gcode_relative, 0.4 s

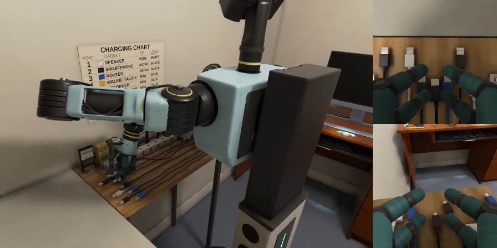R 413 -178 49, -1 -91 -41, -100 1 -1, 22, tips 19 -19 131, 19 19 131, -19 20 130, -19 -20 130. L 346 281 52, -6 42 -91, 99 14 0, 17, tips 19 17 131, 19 -16 131, -19 -12 130, -19 15 131. Base. Camera -322 557 579, 68 -60 -42, -65 -76 5

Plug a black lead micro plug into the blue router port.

T1 G91 G1 X0.0 Y0.4 Z1.5 A0.0 B0.0 C-0.5 S22.3
T2 G91 G1 X0.0 Y0.0 Z0.0 A0.0 B0.0 C0.0 S16.7
